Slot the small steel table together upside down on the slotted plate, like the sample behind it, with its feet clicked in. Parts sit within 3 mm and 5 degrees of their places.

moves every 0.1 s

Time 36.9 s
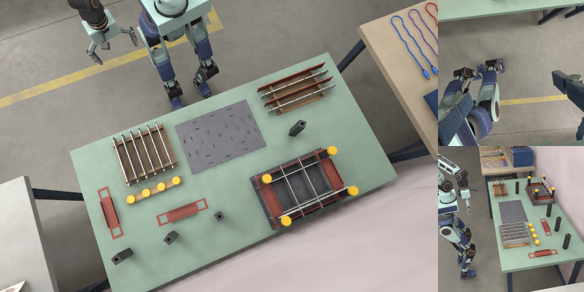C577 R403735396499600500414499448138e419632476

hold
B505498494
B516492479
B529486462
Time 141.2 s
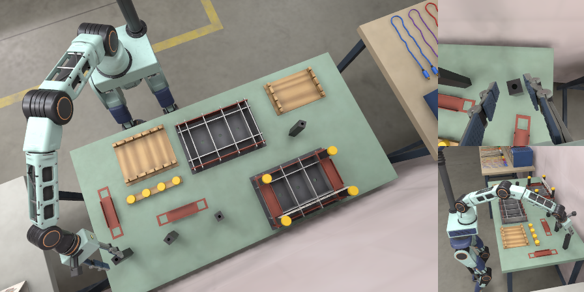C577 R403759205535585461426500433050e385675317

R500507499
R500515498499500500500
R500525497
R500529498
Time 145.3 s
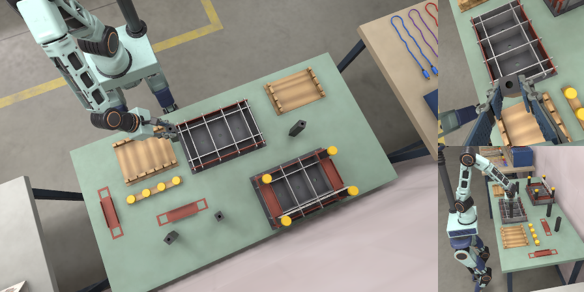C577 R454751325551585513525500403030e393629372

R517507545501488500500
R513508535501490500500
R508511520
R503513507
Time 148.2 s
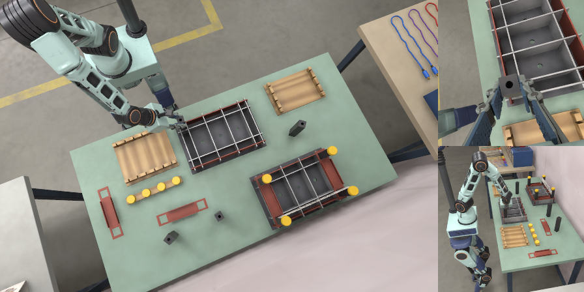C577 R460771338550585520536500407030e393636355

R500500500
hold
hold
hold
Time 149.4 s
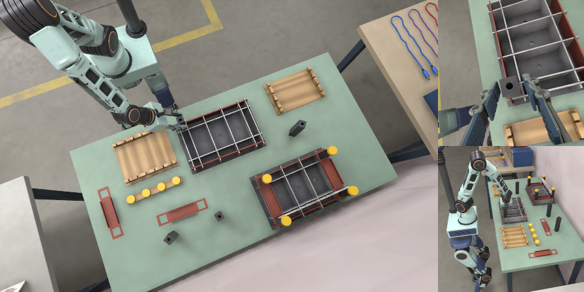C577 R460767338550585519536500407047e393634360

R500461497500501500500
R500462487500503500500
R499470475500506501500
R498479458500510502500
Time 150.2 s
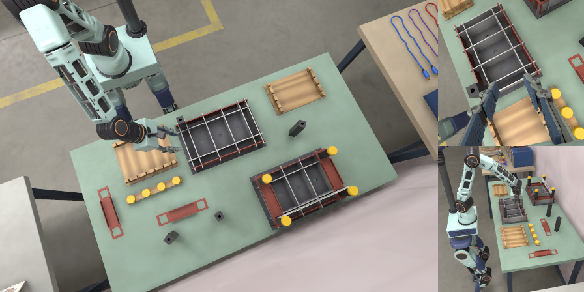C577 R458747307549587506511501401050e394631365

R496503438499516502500
R497505438499516502500
R497506439499515502500
R496508439500515503500
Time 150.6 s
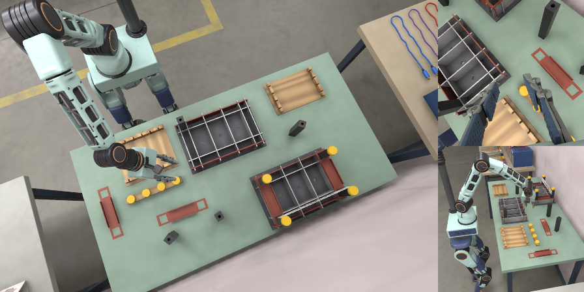C577 R455749280546589495488501401050e395638351

R496508439500516503500
R497508439499516502500
R496509439499515502500
R496510440500515502500
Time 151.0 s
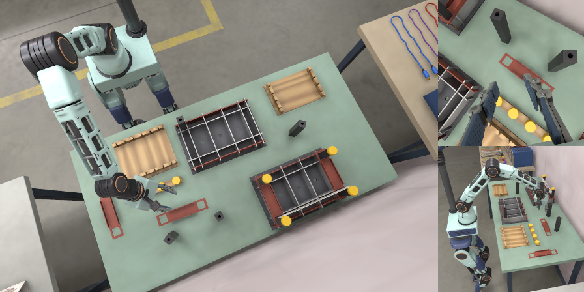C577 R453753253540591487466501406050e400649337

R497510440500516502500
R497509443499515502500
R497507449499513502500
R498505461500510501500
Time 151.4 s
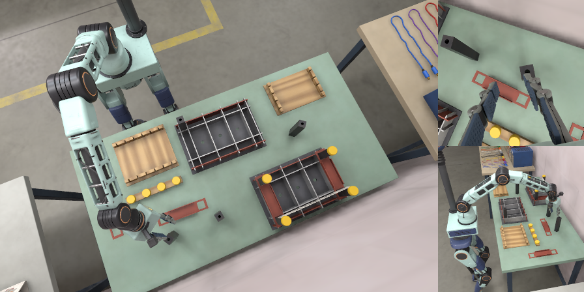C577 R451757229533592480446501416050e407665324

R499504474500507501500
R499502487
hold
hold
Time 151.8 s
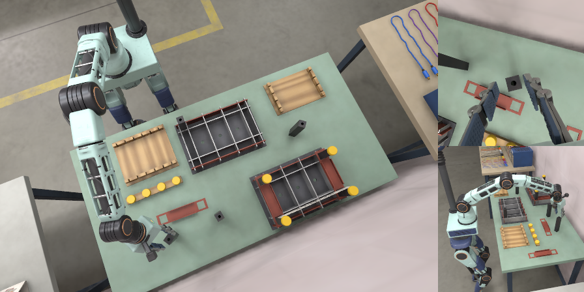C577 R450758222530593479441501419050e409671320

hold
R501507498
R501515497
R501525497
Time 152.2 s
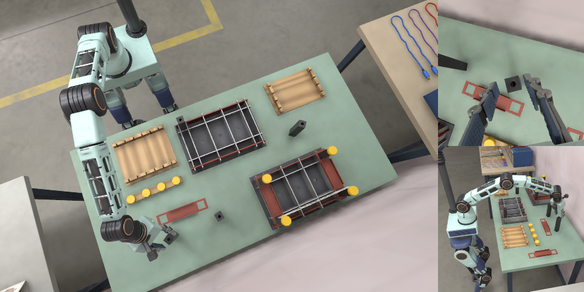C577 R450761221530593478441500419050e409673319

R501529498499500500500
R501527499
R500518499
R500509500
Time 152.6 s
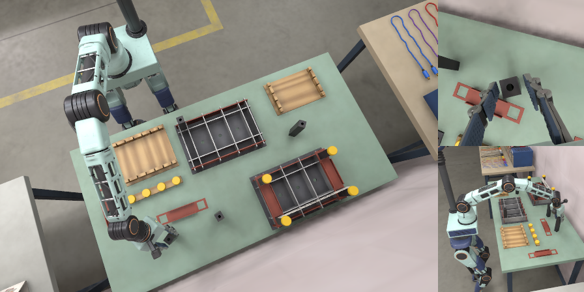C577 R451772221530593478441500419050e410678317

R500503500
R500500501
R500500501500500500460
R500499500500500500460
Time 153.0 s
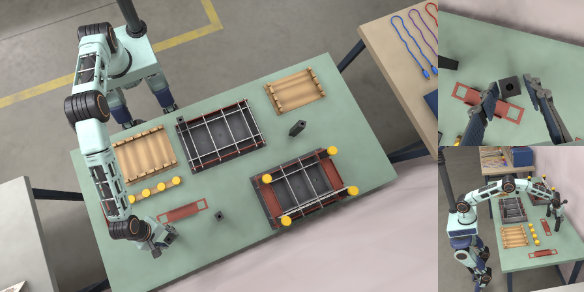C577 R451773221530593478441500419049e410678317

R500500500500500500460
R500500500500500500460
R500500500500500500470
hold
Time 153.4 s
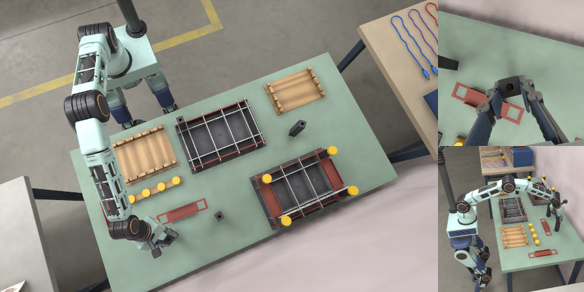C577 R451773221530593478441500419030e410677317

hold
hold
R500490500
R501480503500499500500
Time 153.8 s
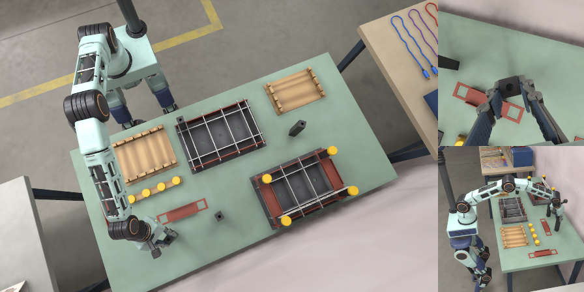C577 R451771221530593478441500419030e410677317

R505468514500494500500
R509463528500489500500
R512463541500485500500e497461525
R515467551500482500500
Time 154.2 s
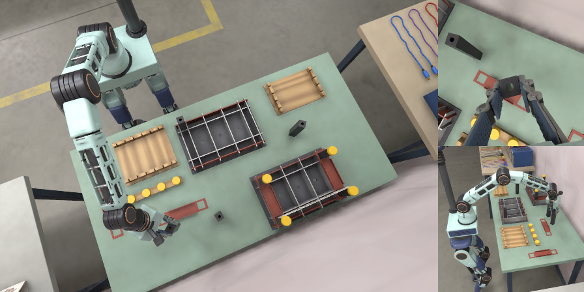C577 R455756235534593483457499410030e408664325

R518473555501480500500
R518477557501478500500
R518481558501477500500
R518484560501477500500
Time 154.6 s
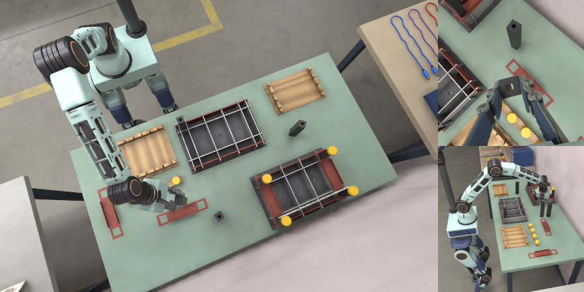C577 R464746260538593495488499401030e406649337

R518488561501477500500
R518492560501478500500
R518498560501478500500
R518506558501478500500
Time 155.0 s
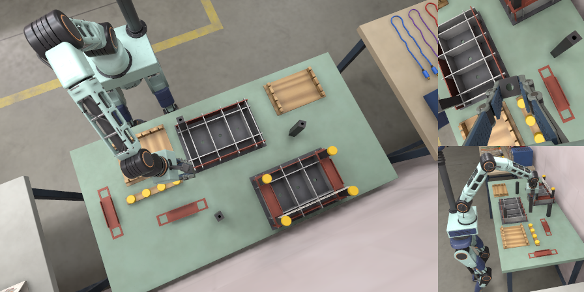C577 R472744286537593508521499402030e405641347

R514517546501482500500
R509524530501488500500
R504526515501494500500
R501521504
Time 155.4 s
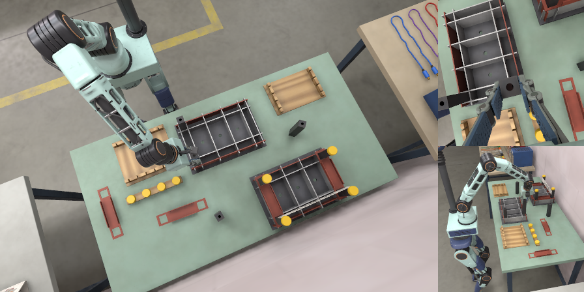C577 R476754297535593514536500407030e406642347

R500511501
hold
R499499500
hold
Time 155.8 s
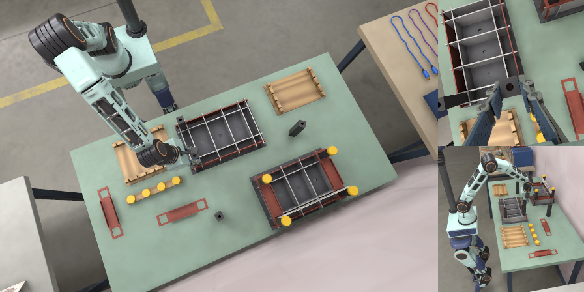C577 R476756297535593514536500407030e406643346

hold
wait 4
R499500500
R499503500
R499505500
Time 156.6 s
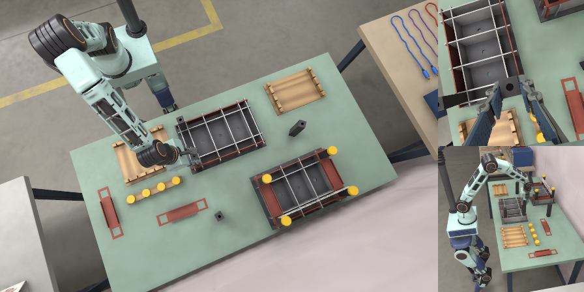C577 R476758297535593514536500407030e406643345

R499505500
R499505500
R500505500
R500503500
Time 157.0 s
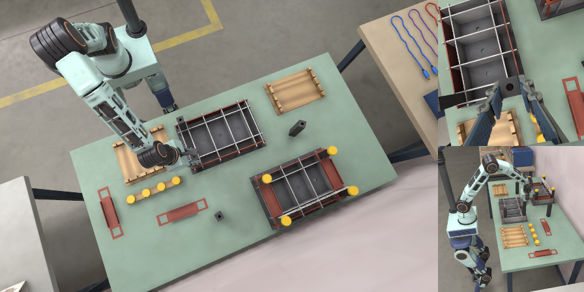C577 R476760297535593514536500407030e406644344

hold
hold
R500506500
R500513500
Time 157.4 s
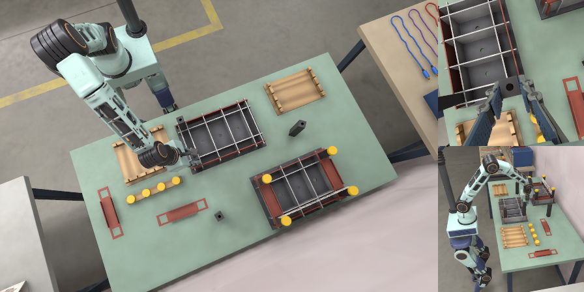C577 R476762297535593514536500407030e407644343

R500517500
R499517500
R499515500
R500511500
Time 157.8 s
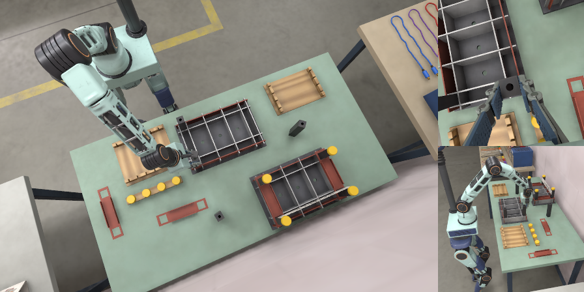C577 R476770297535593514536500407030e407648340

R500507500
R500504500
hold
hold
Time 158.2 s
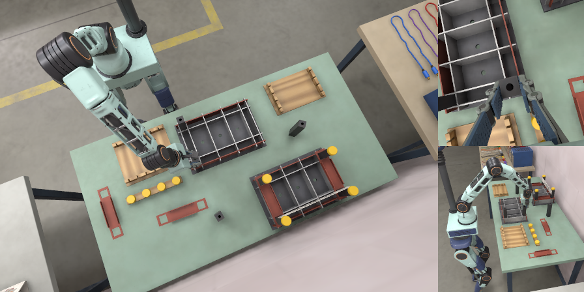C577 R476771297535593514536500407030e408649338

R500500501500500500516
hold
hold
hold
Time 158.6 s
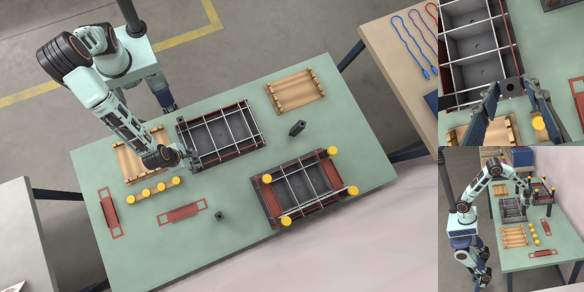C577 R476771297535593514536500407046e408649338

R500499500
R500491500
R500481499500500500504
R500470499
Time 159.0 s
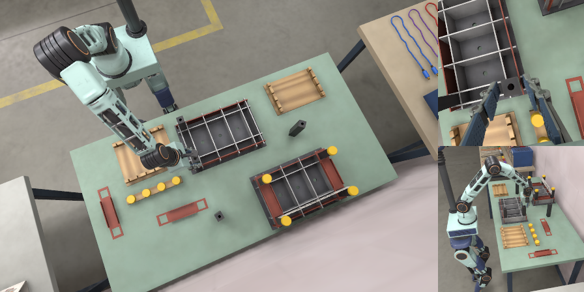C577 R476765297535593514536500407050e407647340

R501465497500502500500
R506470486500511500500
R513480473501520500500
R519489462501529500500
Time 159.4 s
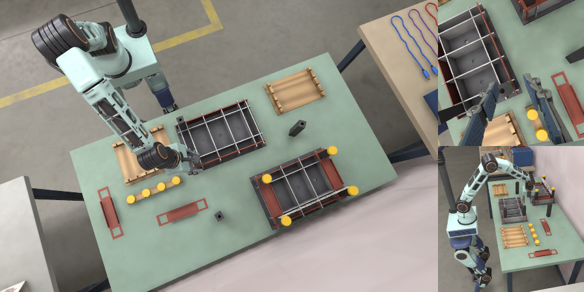C577 R479754288537593506515501401050e408643346

R522495454500535500500
R524499450499538500500
R524503449499539500500
R524506449500539500500
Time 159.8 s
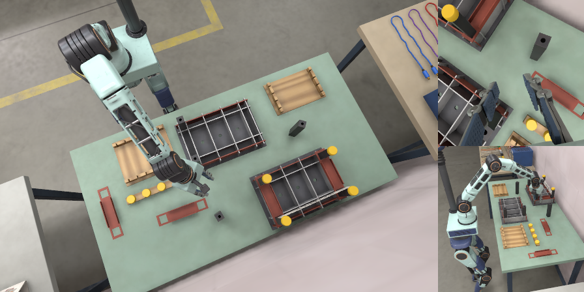C577 R489754267534593485458501409050e420648343

R522507450499538500500e545524497
R521508452499537500500e547530498
R520508457499533500500
R515507467498525500500
